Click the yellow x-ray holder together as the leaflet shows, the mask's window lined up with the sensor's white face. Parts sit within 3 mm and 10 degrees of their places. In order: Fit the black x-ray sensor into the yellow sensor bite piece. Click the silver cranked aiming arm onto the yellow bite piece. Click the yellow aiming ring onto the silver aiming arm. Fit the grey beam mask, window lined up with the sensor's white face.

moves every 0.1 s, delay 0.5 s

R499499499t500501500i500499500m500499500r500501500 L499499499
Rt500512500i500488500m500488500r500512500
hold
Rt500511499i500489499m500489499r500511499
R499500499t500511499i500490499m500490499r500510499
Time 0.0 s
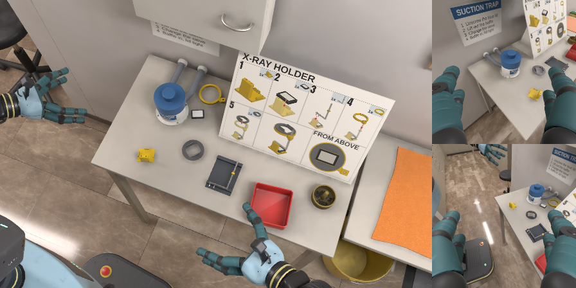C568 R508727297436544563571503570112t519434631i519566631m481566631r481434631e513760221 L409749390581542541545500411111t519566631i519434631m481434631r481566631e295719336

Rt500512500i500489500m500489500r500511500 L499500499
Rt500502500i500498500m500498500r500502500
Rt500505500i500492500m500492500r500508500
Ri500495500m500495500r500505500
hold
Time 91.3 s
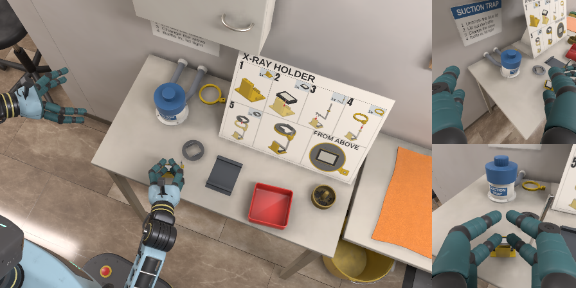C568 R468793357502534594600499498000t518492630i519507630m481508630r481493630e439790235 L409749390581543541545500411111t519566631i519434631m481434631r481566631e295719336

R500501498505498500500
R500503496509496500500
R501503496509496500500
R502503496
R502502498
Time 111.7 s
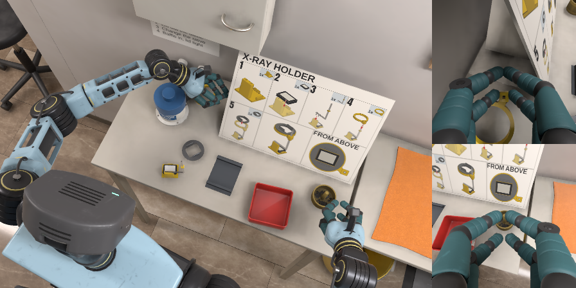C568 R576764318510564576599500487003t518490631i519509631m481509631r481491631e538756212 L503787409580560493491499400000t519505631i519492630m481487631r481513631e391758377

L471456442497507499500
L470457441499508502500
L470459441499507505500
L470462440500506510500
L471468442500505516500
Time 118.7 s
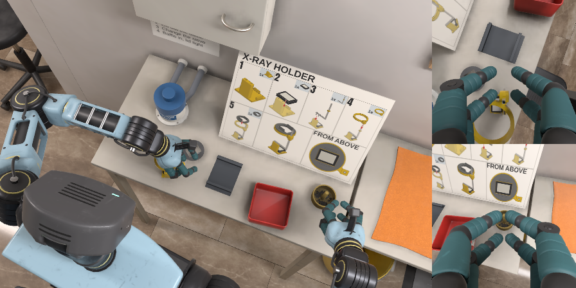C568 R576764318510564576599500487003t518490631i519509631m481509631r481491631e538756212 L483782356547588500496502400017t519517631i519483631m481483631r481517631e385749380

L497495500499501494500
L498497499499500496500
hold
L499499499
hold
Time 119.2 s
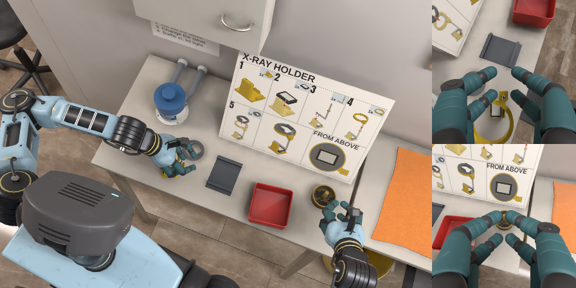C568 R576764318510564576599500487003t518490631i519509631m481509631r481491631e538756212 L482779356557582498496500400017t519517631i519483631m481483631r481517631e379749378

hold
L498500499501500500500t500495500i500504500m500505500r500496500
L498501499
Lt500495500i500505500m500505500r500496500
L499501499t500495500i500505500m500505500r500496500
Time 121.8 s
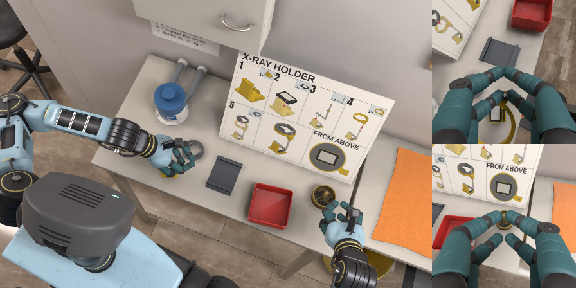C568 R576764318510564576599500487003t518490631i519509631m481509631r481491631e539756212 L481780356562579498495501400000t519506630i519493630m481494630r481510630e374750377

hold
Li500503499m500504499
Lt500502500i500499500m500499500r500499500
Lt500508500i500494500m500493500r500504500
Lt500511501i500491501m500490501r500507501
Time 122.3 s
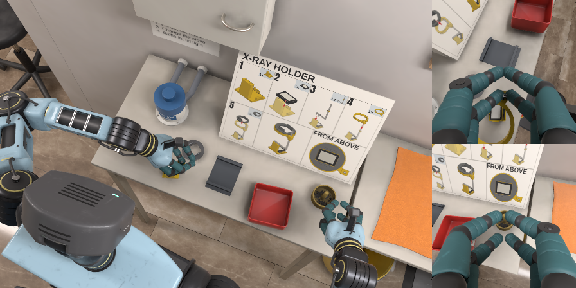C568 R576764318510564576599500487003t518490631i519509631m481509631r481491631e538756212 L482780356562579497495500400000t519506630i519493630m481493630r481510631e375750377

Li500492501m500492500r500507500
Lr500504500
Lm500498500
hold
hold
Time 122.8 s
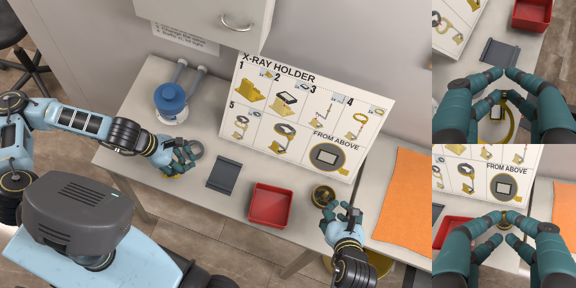C568 R576764318510564576599500487003t518490631i519509631m481509631r481491631e538756212 L482780356562578497495500400004t519511630i519490630m481489631r481512631e375749377

hold
L499499499
L499498499
L499496499
L499495500
L499495500
L499496500
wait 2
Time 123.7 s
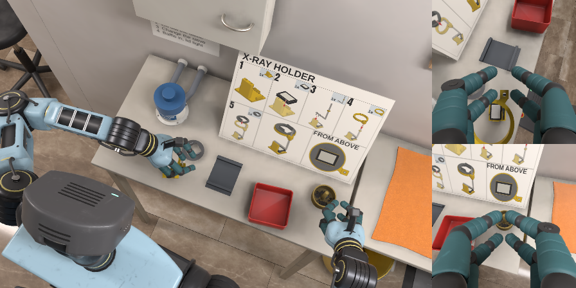C568 R576764318510564576599500487003t518490631i519509631m481509631r481491631e538756212 L482779356562578497495500400017t519517631i519483631m481483631r481517631e375749377

hold
R492497505502496500500t500498500i500503500m500503500r500497500 L489491500496502502500
R486495512505492499500t500486500i500515500m500515500r500485500 L479483502492503505500
R477493520508487499500t500480500i500521500m500521500r500479500 L462478506488502508500
R470493526510484500500m500517500 L448478511486500511500
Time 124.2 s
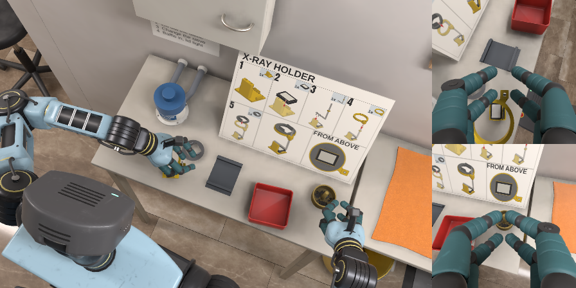C568 R576764318510564576599500487003t518490631i519509631m481509631r481491631e538756212 L482778356562578497495500400017t519517631i519483631m481483631r481517631e375749377

R465494531510482500500 L437481516485497512500
R462496534510480501500i500504500 L433483521486494511500
R460499536509478501500 L432486525487490509500
R459501537508477502500e526489519 L432489528490487506500
R460504537506477502500 L433491532493484503500
R460506536505478501500 L434492534497482500500
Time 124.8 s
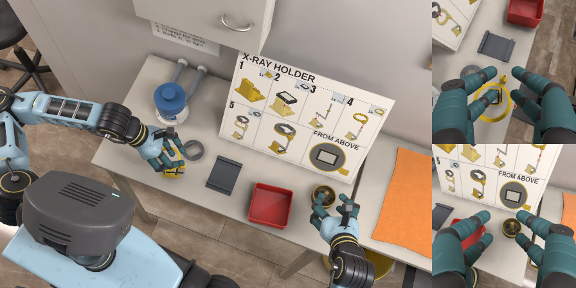C568 R571763323502559581600500498038t518472631i519526631m481526631r481474632e540757214 L473773357556582488494490401017t519517631i519483631m481483631r481517631e368744376

R464508532503480501500 L436493537501480498500
R470509527502483501500 L438494539505479496500e466458431
R481507517 L442495539509479495500
R490504509501494500500 L447495538512479494500
L451496537513479494500
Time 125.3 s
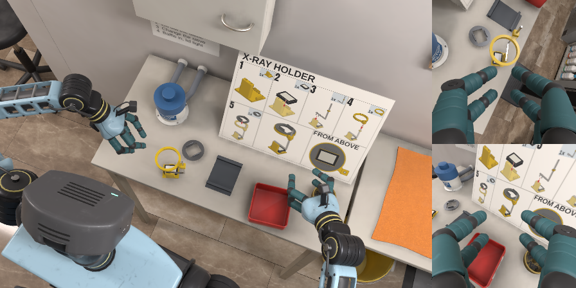C568 R554762339474548583596501530044t518470631i519530631m481530631r481470631e551752222 L444767368550585483511474404017t519517631i519483631m481483631r481517631e341727357

L454496537515480494500
L457497539515480494500
L460498541516481494500
L463498541516482494500
L466499540516483495500
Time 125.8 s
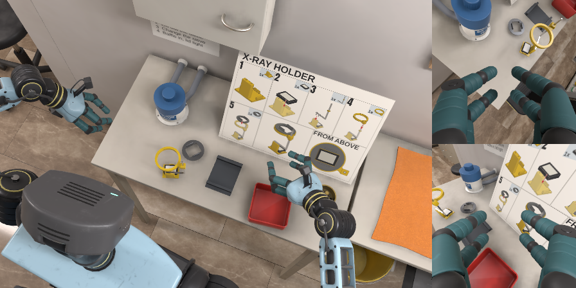C568 R544765348459546579589501546044t518470631i519530631m481530631r481469631e558746229 L423765383557582502533479408017t519517631i519483631m481483631r481517631e331715335

L472499534514485496500
L479500528511488496500
L488500517507492497500
hold
hold
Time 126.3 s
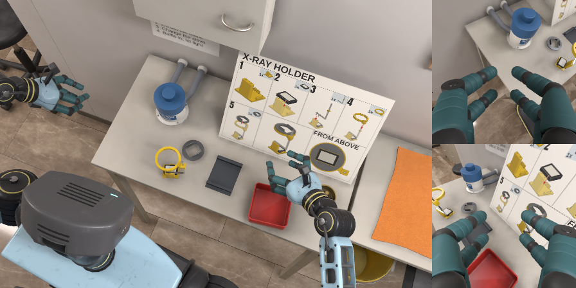C568 R544765348458546578588500547044t518470631i519530631m481530631r481469631e558746229 L406764401560572536557493418017t519517631i519483631m481483631r481517631e329710319

hold
hold
hold
hold
hold
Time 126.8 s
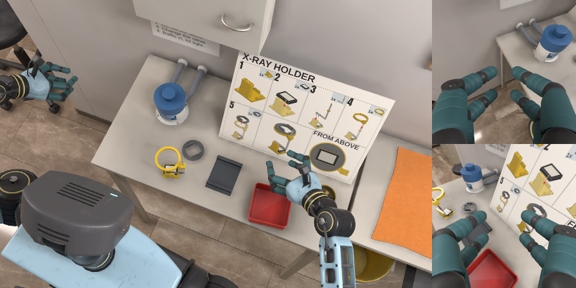C568 R544765348458546578588500547044t518470631i519530631m481530631r481469631e558746229 L399764410557564551567499426017t519517631i519483631m481483631r481517631e329710318

L501500499
hold
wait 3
B500498503
B498493511
B497485524
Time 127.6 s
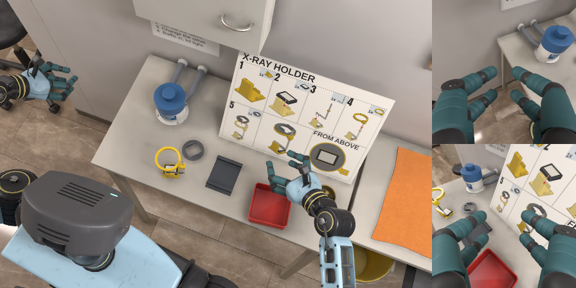C568 R544765348458546578588500547044t518470631i519530631m481530631r481469631e558746229 L399764410557564552568500426017t519517631i519483631m481483631r481517631e329710319

B495477537
B494470549
B493464559
B493458568
B492454574
B492452579
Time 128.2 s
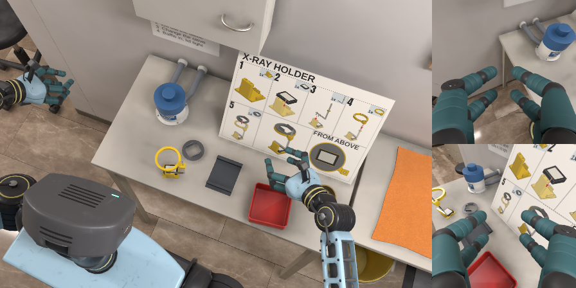C568 R543765351455546576586500551044t518470631i519530631m481530631r481469631e562746231 L396764406555564554571499429017t519517631i519483631m481483631r481517631e330710313

B492451581
B492451580
B491452577
B492455573
B493459566
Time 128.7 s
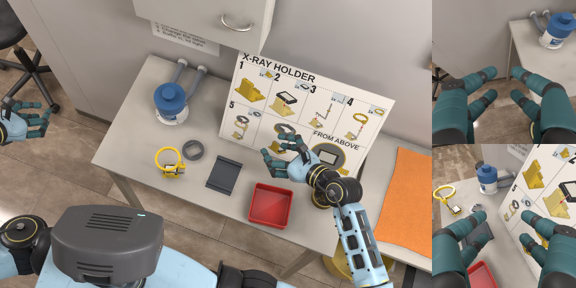C568 R540765360439546564572500569044t518470631i519530631m481530631r481469631e584746247 L384764380540564565585500448017t519517631i519483631m481483631r481517631e340710277

B494465557
B494472546
B495479534
R498499499 B497487521
hold
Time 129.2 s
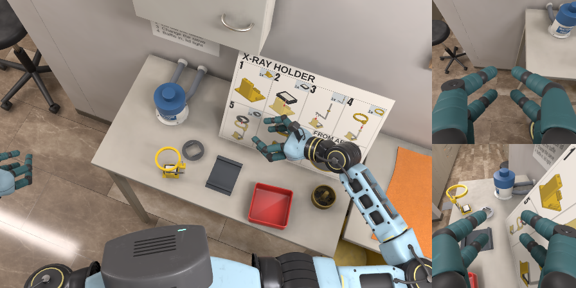C568 R533765370423546545550500586044t518470631i519530631m481530631r481469631e607746275 L378764347521564574596500473017t519517631i519483631m481483631r481517631e364710235

hold
hold
hold
hold
R500500499500499500500
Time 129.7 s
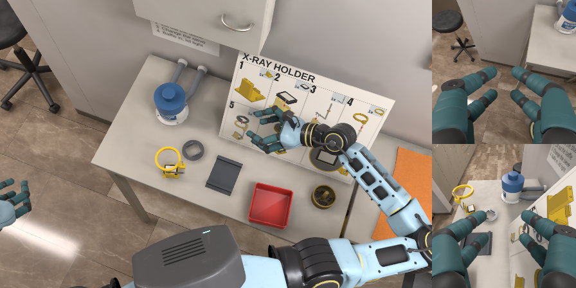C568 R529765375418546534539500592044t518470631i519530631m481530631r481469631e615746292 L378763331511564576599500486017t519517631i519483631m481483631r481517631e382710216

R489503499500495500500
R478507500500491500500e499481525
R470511502500488499500e493495532
R467514503500486498500
R463516503499484497500
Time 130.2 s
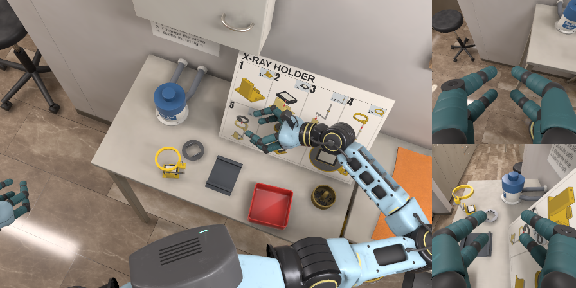C568 R529765375418546534539500592044t518470631i519530631m481530631r481469631e615746292 L378764331511564576599500486017t519517631i519483631m481483631r481517631e382710216

R457519503499481496500
R451522503499478494500
R448526503500477492500
R448528503500477490500
R451530503501477489500
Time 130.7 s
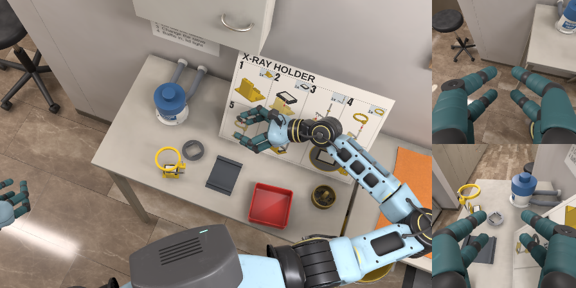C568 R520769375415547523527500596044t518470631i519530631m481530631r481469631e614744300 L378764331511564576599500486017t519517631i519483631m481483631r481517631e382710216

R455532502502478488500
R461533502503479487500
R467533502503481487500
R475530501503484488500
R483525501503487490500
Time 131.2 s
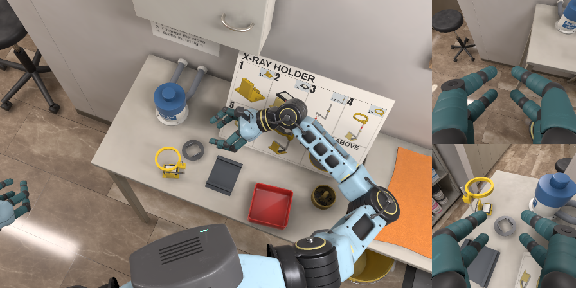C568 R501779377416554497497501600044t518470631i519530631m481530631r481469631e597761318 L378764331511564576599500486017t519517631i519483631m481483631r481517631e382710216

R491517500503492493500
hold
hold
hold
hold
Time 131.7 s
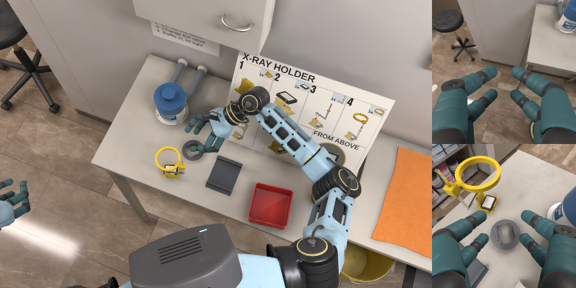C568 R486792377430567478470501596044t518470631i519530631m481530631r481469631e577764331 L378764331511564576599500486017t519517631i519483631m481483631r481517631e382710216

hold
R496506497
R492512495
R491517495
R494518496501501500500
R497516498
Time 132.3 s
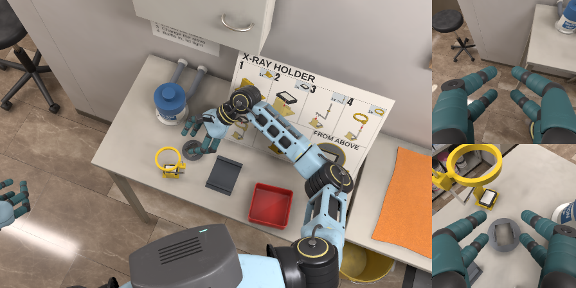C568 R485795377434571475465500594044t518470631i519530631m481530631r481469631e572763334 L378764331511564576599500486017t519517631i519483631m481483631r481517631e382710216

R499513498
hold
hold
R501501499
hold
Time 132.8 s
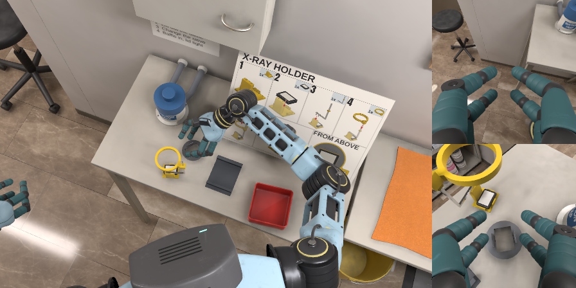C568 R482800376434571476465500594044t518470631i519530631m481530631r481469631e571765333 L378764331511564576599500486017t519517631i519483631m481483631r481517631e382710216

hold
hold
hold
hold
hold
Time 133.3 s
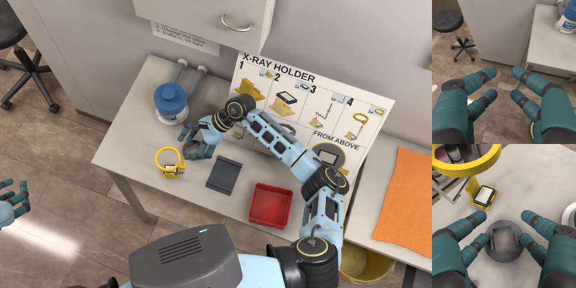C568 R482803376434571477466500594044t518470631i519530631m481530631r481469631e570766333 L378764331511564576599500486017t519517631i519483631m481483631r481517631e382710216

hold
R501501500t500505500i500495500m500495500r500506500
R501502499
R501502499t500505500i500495500m500495500r500506500
Rt500505500i500495500m500500499r500501500
Rt500505500i500495500m500500499
Rt500505500i500495500m500499500
Rt500505500i500495500m500500501r500501499
Rt500505500i500495500
Rt500505500i500495500
Rt500505500i500495500r500501500
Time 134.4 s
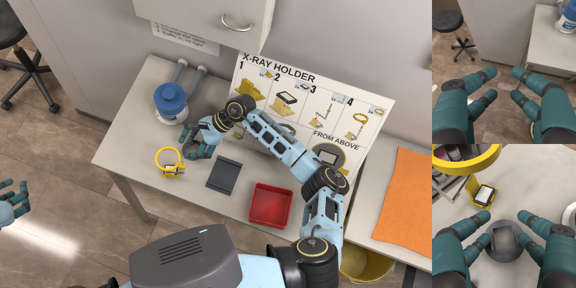C568 R482803376434571477466500594033t518476631i519525631m481528631r481473632e570766333 L378764331511564576599500486017t519517631i519483631m481483631r481517631e382710216

Rt500505500i500495500m500500499
Rt500505500i500495500
Rt500505500i500495500
Rt500505500i500495500
Rt500505500i500495500
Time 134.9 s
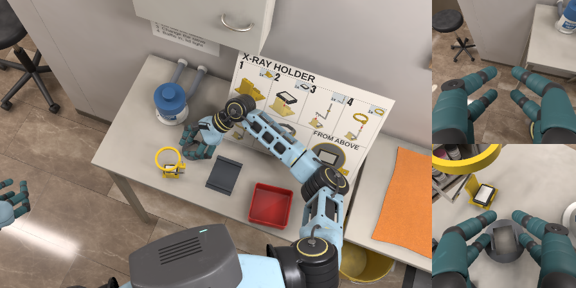C568 R482804376434571477466500594017t518484631i519517631m481529632r481472631e570766332 L378764331511564576599500486017t519517631i519483631m481483631r481517631e382710216

Rt500504500i500495500
Rt500501500i500497500
Rt500504498i500494497m500493499r500508498
Rt500503498i500496497m500495499r500506499
Rt500504499i500495498m500494500r500506499
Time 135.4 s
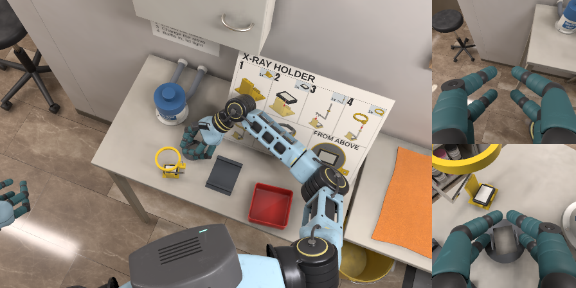C568 R482804376434571476466500594002t518492631i519510631m481530631r481472631e570766332 L378764331511564576599500486017t519517631i519483631m481483631r481517631e382710216

R501498499
R501496499t500503499
R501493499i500495498m500495499
R501490500
R501486500
R501483499i500496498
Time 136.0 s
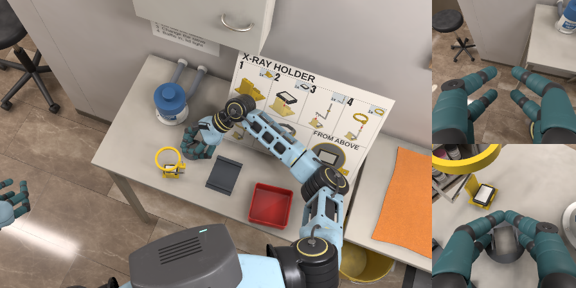C568 R482804376434571477466500594000t518495631i519508631m481529631r481473631e570766332 L378764331511564576599500486017t519517631i519483631m481483631r481517631e382710216

R501480499
R501480499
R501484499
Rt500502499
hold
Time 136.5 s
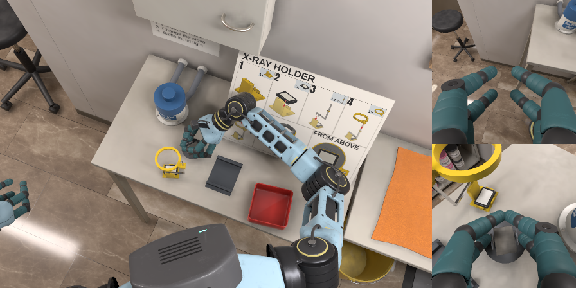C568 R482800376434571477466500594000t518495631i519508631m481529631r481473631e571765333 L378764331511564576599500486017t519517631i519483631m481483631r481517631e382710216

hold
hold
hold
hold
hold
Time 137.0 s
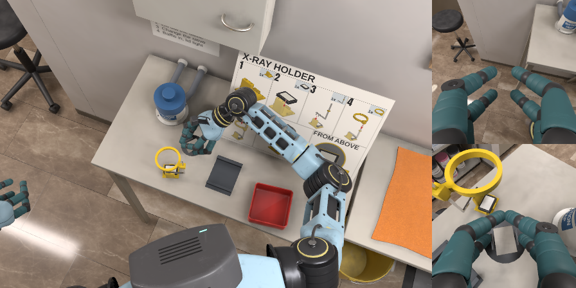C568 R482795376434571477466500594000t518495631i519508631m481529631r481473631e571763334 L378764331511564576599500486017t519517631i519483631m481483631r481517631e382710216

hold
hold
hold
hold
hold
hold
Rt500502499i500497498
hold
hold
hold
hold
Rt500501499
hold
hold
hold
Rt500502499
hold
hold
hold
hold
Ri500496499
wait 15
R500485499
R499470498500502500500
R496452496500507500500
R493441493500512500500i500497498
R490434490500517500500
R487431488500519500500
R482431484500520501500i500497499
R477435481500521501500
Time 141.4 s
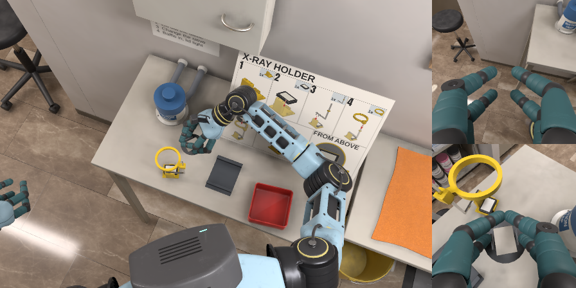C568 R482791376434571477467500594000t518494630i519507631m481529631r481473631e572762335 L378764331511564576599500486017t519517631i519483631m481483631r481517631e382710216

R469450475500521501500
R463470471500521501500
R465501472500520501500e481505504
R473526478500518501500e488517496
R484540485
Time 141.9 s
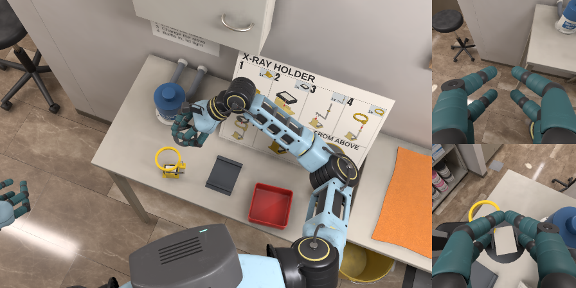C568 R476764372431572493490499599000t518495630i519508630m481529631r481473631e574754339 L378764331511564576599500486017t519517631i519483631m481483631r481517631e382710216

R493539491
R498528495500502501500
hold
hold
hold
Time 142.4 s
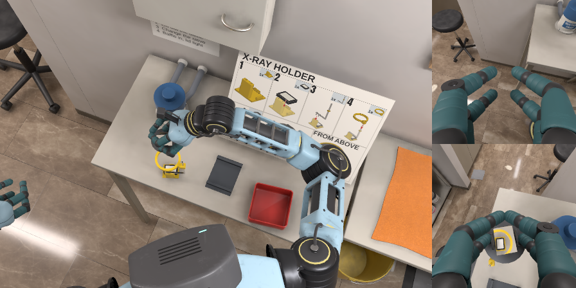C568 R463760363432572512517499599000t518495630i519508630m481529631r481473631e568755340 L377764331511564576599500486017t519517631i519483631m481483631r481517631e382710216

hold
hold
hold
Ri500496499
hold
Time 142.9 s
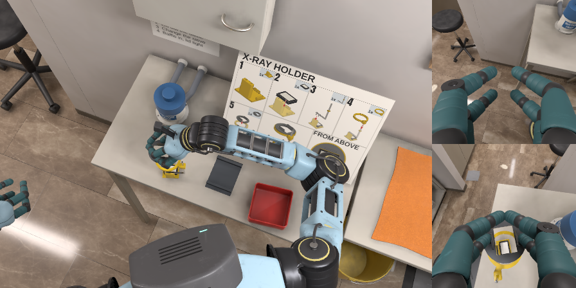C568 R462768362431571514520500598000t518495630i519508630m481529631r481473631e569758338 L378764331511564576599500486017t519517631i519483631m481483631r481517631e382710216

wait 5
R506506498500501497500
R510512498500501494500
R512518497500501493500
R511520498500501492500
R508520498499501493500
R505517499499500494500
R502512499i500497498
R500508499500500498500
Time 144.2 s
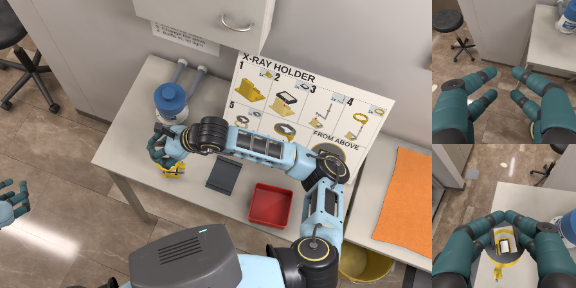C568 R463771362434574515521499598000t518494630i519507631m481529631r481473631e570758338 L378764331511564576599500486017t519517631i519483631m481483631r481517631e382710216

R499504499
R498502499
R498501499500500501500
R499501499500500502500m500495499
R501501499500500506500
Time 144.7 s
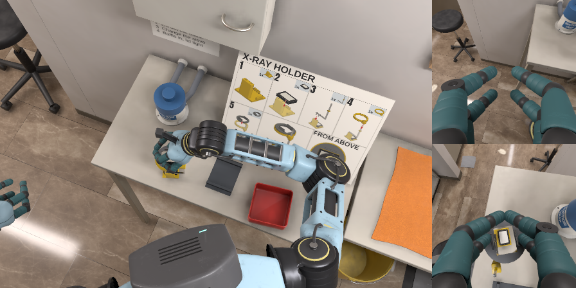C568 R466777361440579514521498598000t518494630i519507631m481529631r481473631e570759338 L378764331511564576599500486017t519517631i519483631m481483631r481517631e382710216

R503501499501500509500
R505502499501500510500
R505502499501500508500
hold
R502501499500500503500
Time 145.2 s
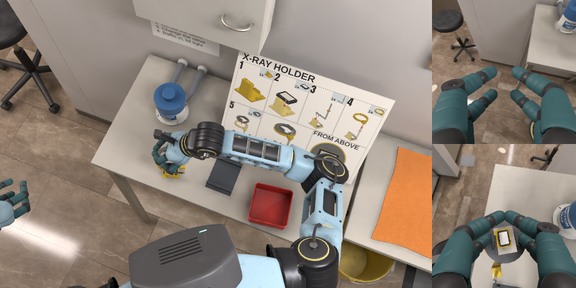C568 R465779361440579515521498598000t518494630i519508630m481529631r481473631e569759338 L378764331511564576599500486017t519517631i519483631m481483631r481517631e382710216

hold
hold
hold
hold
hold
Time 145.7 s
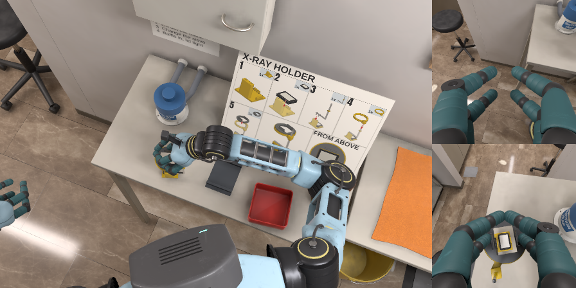C568 R465779361432572515522500598000t518494630i519508630m481529631r481473631e574762334 L378764331511564576599500486017t519517631i519483631m481483631r481517631e382710216

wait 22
R501502499
R501504499500499500500
R500506499
R500509500
R500511500
R500513500
R500513500
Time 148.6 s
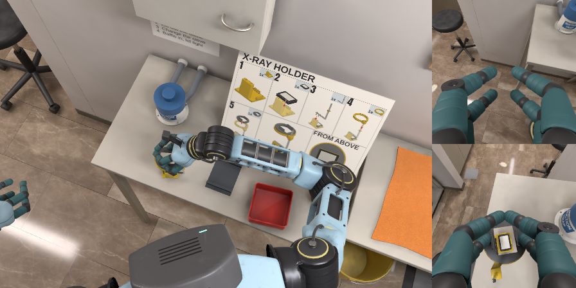C568 R465779361431571515522500598000t518494630i519508630m481529631r481473631e574762334 L378764331511564576599500486017t519517631i519483631m481483631r481517631e382710216

hold
R501509501
R501506501
R502503501
R502500500
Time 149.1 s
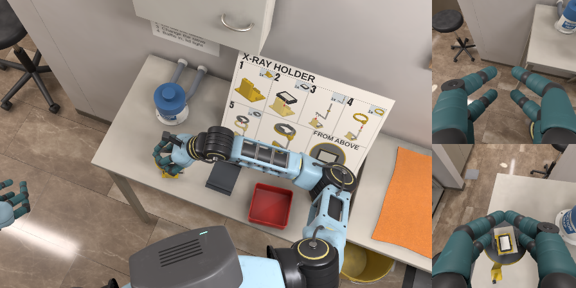C568 R465780361431570515521500598000t518494630i519508630m481529631r481474630e574762333 L378764331511564576599500486017t519517631i519483631m481483631r481517631e382709216

R502499500
hold
Ri500496499
R502500499
hold
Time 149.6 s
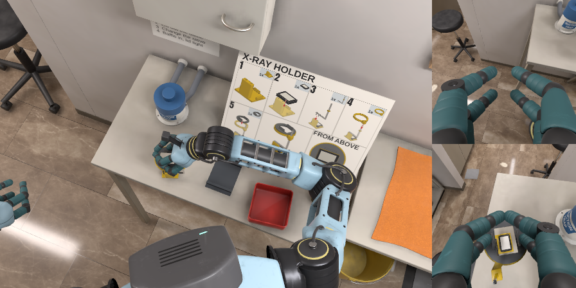C568 R465780361431571515521500598000t518494630i519508630m481529631r481474630e574762334 L378764331511564576599500486017t519517631i519483631m481483631r481517631e382710216

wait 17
Ri500497498
hold
hold
Ri500497499
hold
hold
hold
hold
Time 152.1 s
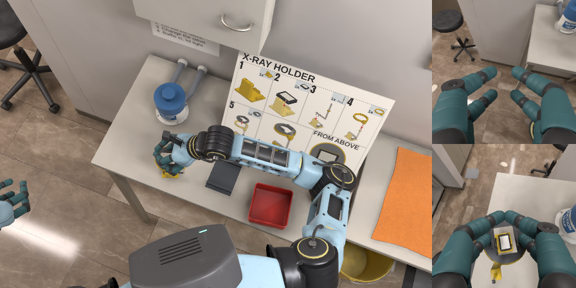C568 R465780361431571515521500598000t518494630i519508630m481529631r481474631e574762334 L378764331511564576599500486017t519517631i519483631m481483631r481517631e382710216

hold
Rt500495500i500503500m500497499r500503499
Rt500483501i500515501m500501500r500498500
Rt500474501i500524501m500503500r500495500
Rt500478500i500522500m500504500r500494500
Rr500494501
Rt500496500m500504501
Ri500502500r500496500
R501499499t500501500r500499500
R501494499r500501500
R500488498i500499500
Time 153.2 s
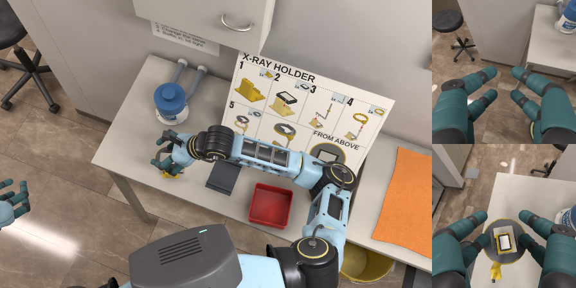C568 R465780361431571515521500598045t518469631i519530631m481531631r481470631e574762334 L378764331511564576599500486017t519517631i519483631m481483631r481517631e382710216

R499480496m500499500r500501500
R498473493
R497466489
R496461486
R494455480m500499500
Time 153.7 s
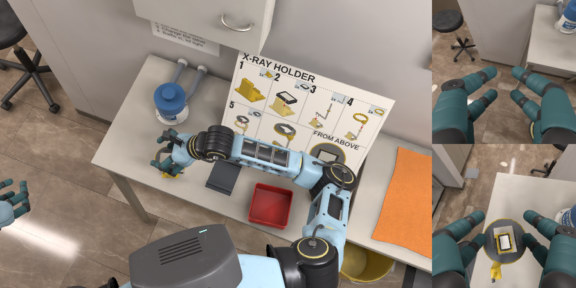C568 R465779361431571515521500598050t518468631i519533631m481534632r481467631e574762334 L378764331511564576599500486017t519517631i519483631m481483631r481517631e382710216

R492451476
R490448470
R488450467
R488465467e474487512
R490482471
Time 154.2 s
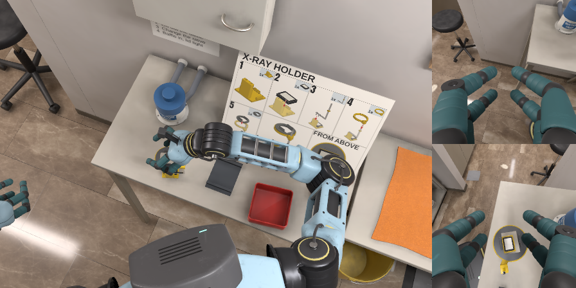C568 R464767358431571515521500598049t518468631i519533631m481534632r481467631e572759337 L378764331511564576599500486017t519517631i519483631m481483631r481517631e382710216

R494495479
hold
hold
hold
hold
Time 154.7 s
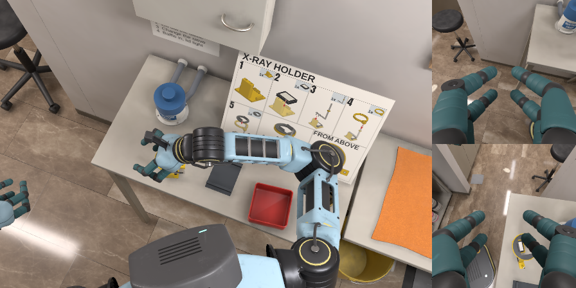C568 R459750347431571515521500598049t518468631i519533631m481533632r481467631e563751343 L378764331511564576599500486017t519517631i519483631m481483631r481517631e382710216

R501500499
hold
hold
hold
hold
